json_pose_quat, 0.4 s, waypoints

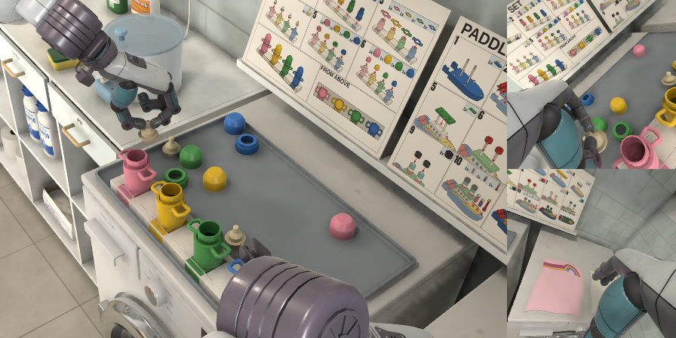R 769 -378 304, 1 0 -100, 100 0 1, 119, tips 21 -14 152, 30 130 154, 6 130 154. L 642 352 127, 2 0 -100, -99 -12 -2, 0, tips 24 -41 133, 28 -68 136, 9 -54 85. Camera 531 -653 912, 23 71 -66, 96 -26 6
{"right": {"position": [0.769, -0.378, 0.304], "rotation": [0.001, 0.707, 0.707, 0.003], "gripper": 0.119, "thumb": [0.021, -0.014, 0.152], "index": [0.030, 0.130, 0.154], "middle": [0.006, 0.130, 0.154]}, "left": {"position": [0.642, 0.352, 0.127], "rotation": [0.008, -0.749, 0.662, -0.009], "gripper": 0.000, "thumb": [0.024, -0.041, 0.133], "index": [0.028, -0.068, 0.136], "middle": [0.009, -0.054, 0.085]}}

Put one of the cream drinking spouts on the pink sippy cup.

{"right": {"position": [0.770, -0.378, 0.303], "rotation": [0.000, 0.707, 0.707, 0.000], "middle": [0.006, 0.130, 0.155]}, "left": {"position": [0.613, 0.298, 0.140], "rotation": [0.006, -0.709, 0.706, -0.003], "thumb": [0.025, -0.046, 0.132], "index": [0.029, -0.063, 0.133], "middle": [0.009, -0.054, 0.080]}}
